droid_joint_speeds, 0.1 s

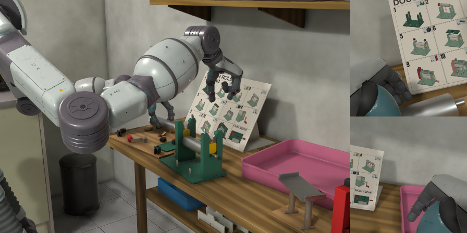R joints 47 54 -23 104 61 -72 34, 721 -337 1098, 1 33 -94, 100 -1 1, 27, tips 21 25 153, 22 91 155, 9 54 93. L joints 26 32 -25 104 6 -58 62, 726 227 856, 30 -24 -92, -90 -38 -20, 58, tips 21 -19 153, 29 -97 154, 6 -99 154. Torso joints 548. Camera 60 -1564 1433, 36 89 -28, 93 -38 -1

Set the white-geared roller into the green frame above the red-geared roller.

[0.00, 0.00, 0.00, -0.01, 0.01, 0.01, -0.01, 0.78, 0.000, 0.000, 0.000, 0.000, 0.000, 0.000, 0.000, 0.000, 0.000, 0.01, -0.07, -0.03, -0.11, -0.06, 0.07, 0.00, 0.56, 0.001, -0.014, 0.000, 0.000, 0.000, 0.000, 0.000, 0.022, 0.000, 0.000]
